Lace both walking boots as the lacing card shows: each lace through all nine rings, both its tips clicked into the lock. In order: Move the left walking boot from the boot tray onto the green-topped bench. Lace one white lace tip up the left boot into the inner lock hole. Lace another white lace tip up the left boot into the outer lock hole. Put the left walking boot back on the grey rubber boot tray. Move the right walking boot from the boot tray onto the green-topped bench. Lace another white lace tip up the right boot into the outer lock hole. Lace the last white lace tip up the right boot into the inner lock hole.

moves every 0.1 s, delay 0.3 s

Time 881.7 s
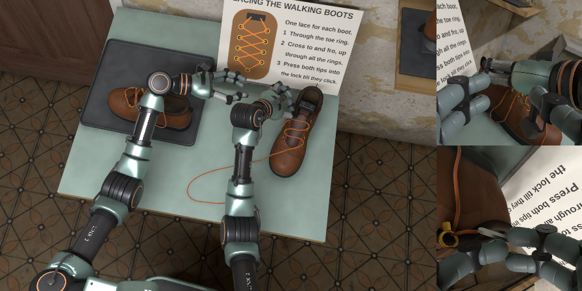C568 R558809412562558553455472585000t500491629i512507630m488504629e514809309 L520788409598520501507470405036t500527646i512474647m488474647e435803339

hold
hold
hold
hold
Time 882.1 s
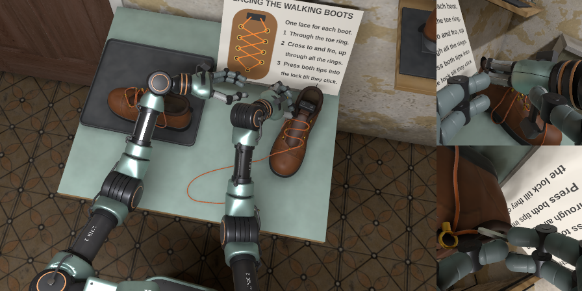C568 R558809412562558553455472585000t500491630i512507630m488504629e514809309 L520788409598520501507470405036t500527646i512474647m488474647e435803339

hold
hold
hold
hold
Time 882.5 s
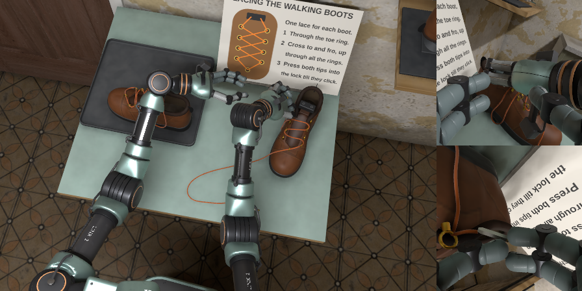C568 R558809412562558553455472585000t500491630i512507630m488504629e514809309 L520788409598520501507470405036t500527646i512474647m488474647e435803339

hold
hold
hold
hold
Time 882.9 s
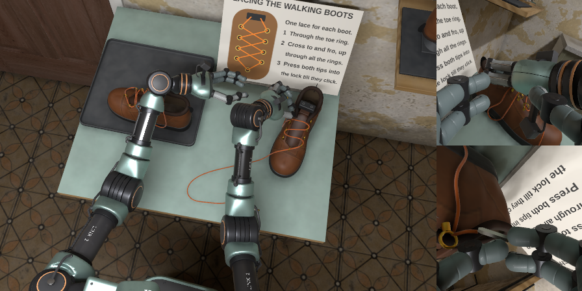C568 R558809412562558553455472585000t500491630i512507630m488504629e514809309 L520788409598520501507470405036t500527646i512474647m488474647e435803339

hold
hold
hold
hold
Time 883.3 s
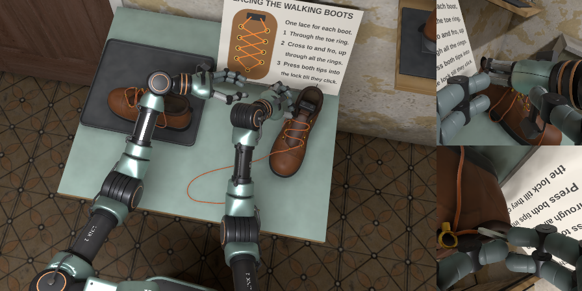C568 R558809412562558553455472585000t500491630i512507630m488504629e514809309 L520788409598520501507470405036t500527646i512474647m488474647e435803339

hold
hold
hold
hold
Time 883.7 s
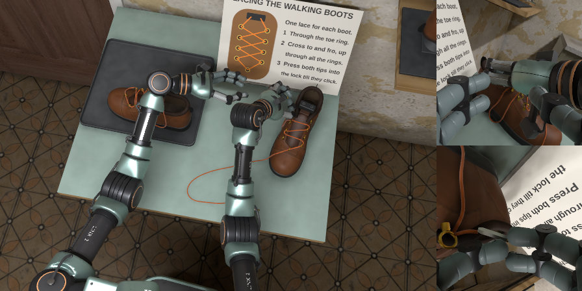C568 R558809412562558553455472585000t500491630i512507630m488504629e514809309 L520788409598520501507470405036t500527646i512474647m488474647e435803339

hold
hold
hold
hold
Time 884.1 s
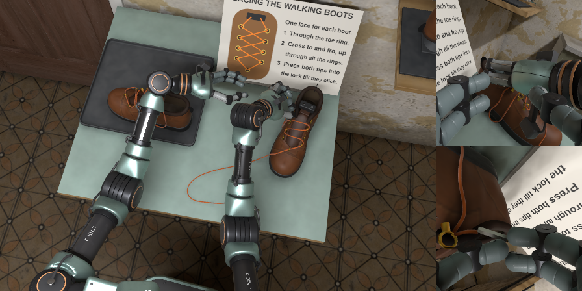C568 R558809412562558553455472585000t500491630i512507630m488504629e514809309 L520788409598520501507470405036t500527646i512474647m488474647e435803339

hold
hold
hold
hold
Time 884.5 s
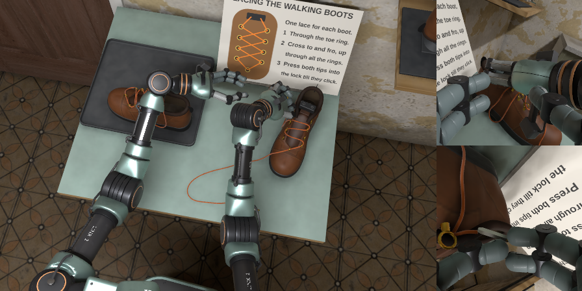C568 R558809412562558553455472585000t500491630i512507630m488504629e514809309 L520788409598520501507470405036t500527646i512474647m488474647e435803339

hold
hold
hold
hold
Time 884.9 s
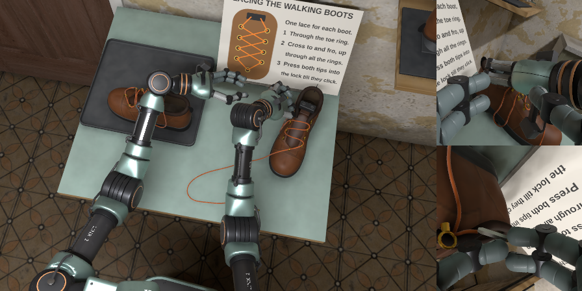C568 R558809412562558553455472585000t500491630i512507630m488504629e514809309 L520788409598520501507470405036t500527646i512474647m488474647e435803339

hold
hold
hold
hold
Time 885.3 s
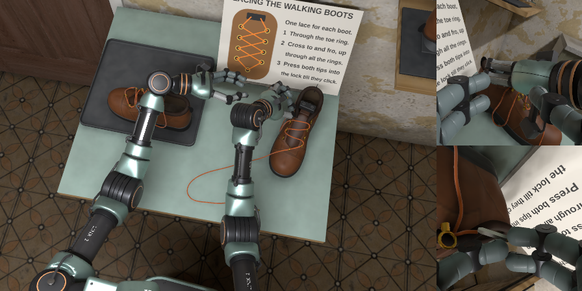C568 R558809412562558553455472585000t500491630i512507630m488504629e514809309 L520788409598520501507470405036t500527646i512474647m488474647e435803339

hold
hold
hold
hold
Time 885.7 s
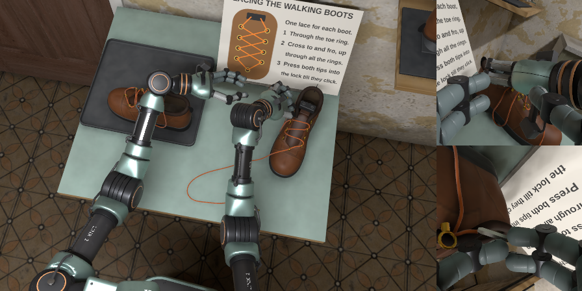C568 R558809412562558553455472585000t500491629i512507630m488504629e514809309 L520788409598520501507470405036t500527646i512474647m488474647e435803339

hold
hold
hold
hold
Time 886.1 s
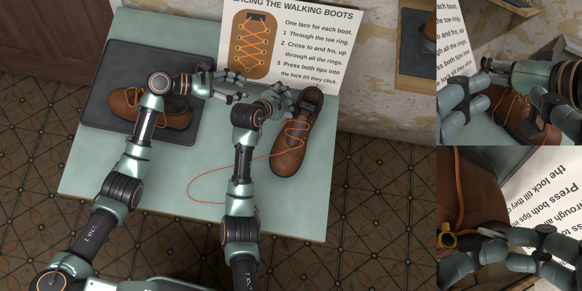C568 R558809412562558553455472585000t500491629i512507630m488504629e514809309 L520788409598520501507470405036t500527646i512474647m488474647e435803339

hold
hold
hold
hold
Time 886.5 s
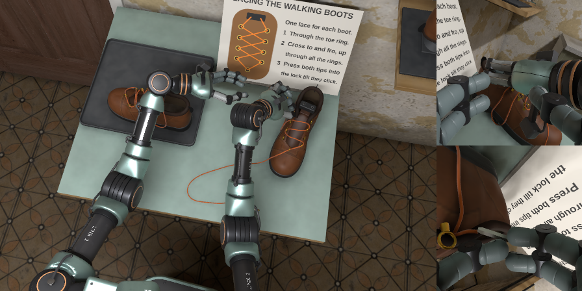C568 R558809412562558553455472585000t500491630i512507630m488504629e514809309 L520788409598520501507470405036t500527646i512474647m488474647e435803339

hold
hold
hold
hold
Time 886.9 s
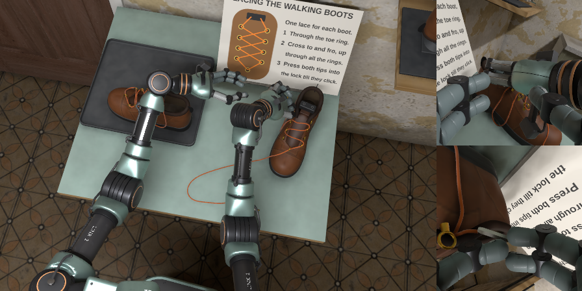C568 R558809412562558553455472585000t500491629i512507630m488504629e514809309 L520788409598520501507470405036t500527646i512474647m488474647e435803339

hold
hold
hold
hold
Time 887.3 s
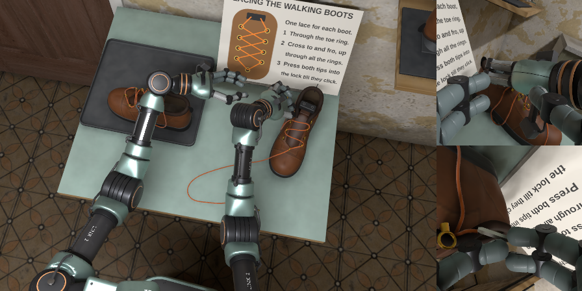C568 R558809412562558553455472585000t500491629i512507630m488504629e514809309 L520788409598520501507470405036t500527646i512474647m488474647e435803339

hold
hold
hold
hold
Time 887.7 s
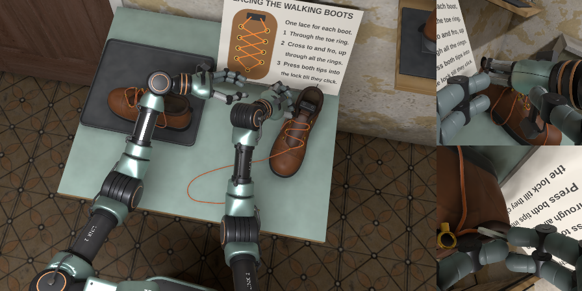C568 R558809412562558553455472585000t500491629i512507630m488504629e514809309 L520788409598520501507470405036t500527646i512474647m488474647e435803339

hold
Rt500502500m500500501
Rt500501500i500499500
Rm500501501
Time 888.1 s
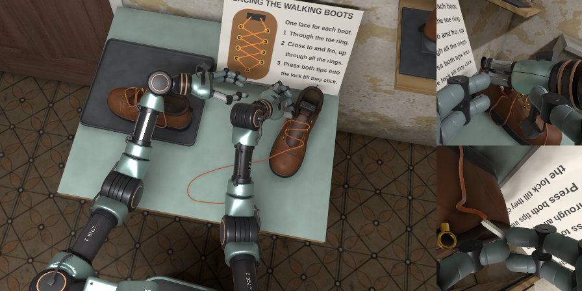C568 R558809412562558553455472585000t500493628i512506630m488504629e514809309 L520788409598520501507470405036t500527646i512474647m488474647e435803339

hold
hold
hold
hold
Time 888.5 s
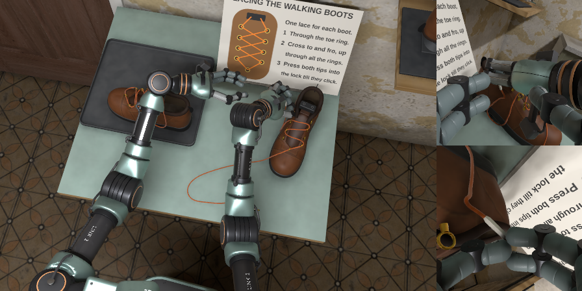C568 R558809412562558553455472585000t500493629i512506630m488504629e514809309 L520788409598520501507470405036t500527646i512474647m488474647e435803339

hold
hold
hold
hold
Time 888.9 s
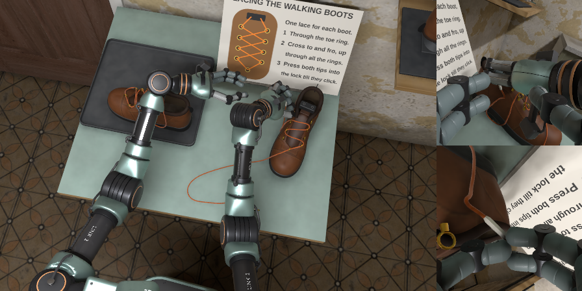C568 R558809412562558553455472585000t500493629i512506630m488505630e514809309 L520788409598520501507470405036t500527646i512474647m488474647e435803339

hold
hold
R500497498502500503500 Lt500498500i500502500m500501500
R500494496503499505500 Lt500495499i500505499m500503500
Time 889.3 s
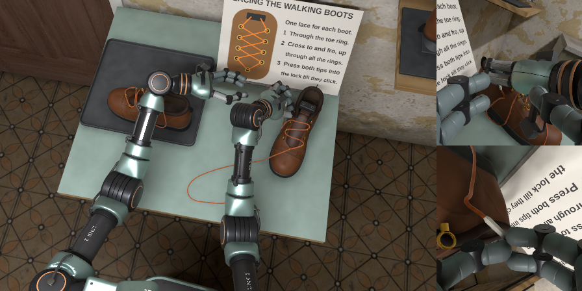C568 R558809412562558553455472585000t500493629i512506630m488505630e514809309 L520788409598520501507470405036t500527646i512474647m488474647e435803339

R501489494505498509500 Lt500498500i500502500m500501500
R501486493508498512500 Lt500495499i500504499m500504499
R501485492510499513500 Lt500500501i500499500m500501500
R500487491512499513500m500499500 Lt500501500i500499500
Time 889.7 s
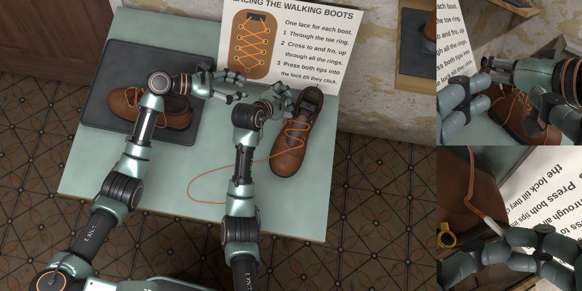C568 R558808411559559555456467583000t500493629i512506630m488505630e516810309 L520788409598520501507470405031t500524645i512477647m488476647e435803339

R499488490514500513500 Li500499500
R499488489515500512500 L500499498t500501500
R499489489515500511500 L502500496500500502500
R500490490515501511500 L504502493499500505500
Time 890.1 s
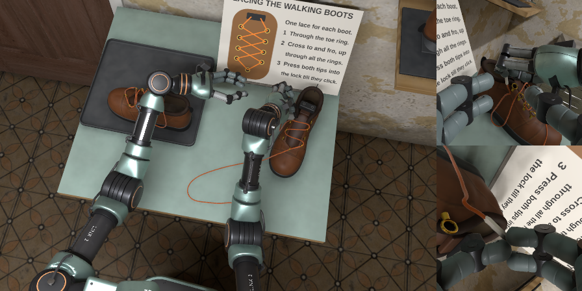C568 R558802408547559566462446575000t500493629i512506630m488505630e518816306 L520788409598520501507470405030t500524646i512477646m488477646e435803339

R500492490516501512500 L509505488498501510500
R500493490515501512500 L512507485497501514500
R500494490515501512500 L515508482496501516500
R499494490516501512500 L515508482496501516500
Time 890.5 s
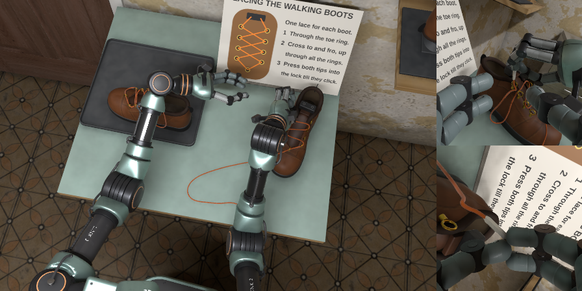C568 R557798405540549578473426561000t500493629i512506630m488504630e519823301 L521789408597525501508470405031t500524646i512477646m488477646e437803338

R499495490516501512500 L512507485497501514500
R499495491515501512500 L508505489498500511500
R499496492515500512500 L504502493499500506500
R499497492515500512500 L502501496
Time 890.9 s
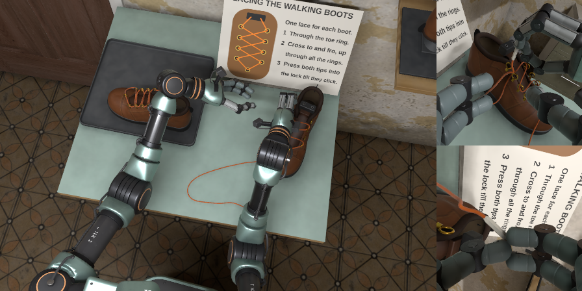C568 R557796402534538586485412545000t500493629i512506630m488504630e520829296 L526793402590543498513468406031t500524646i512477646m488477646e442800337

R499498492515500512500
R499498493515500512500
R499498493515500512500 L500499499
R499498493515500512500 L502499498
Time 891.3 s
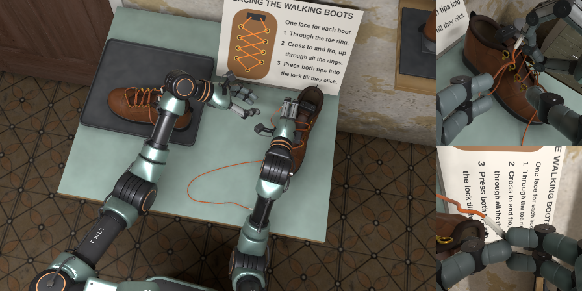C568 R556794398530523593501403524000t500493629i512506630m488504630e521835290 L528795399586552497516468407031t500524646i512477646m488477646e445797336

R499499494512501510500 L507499497
R499499495509500508500 L512500497
R499498497506500504500 L515500497
R500499498503500502500 L517500497
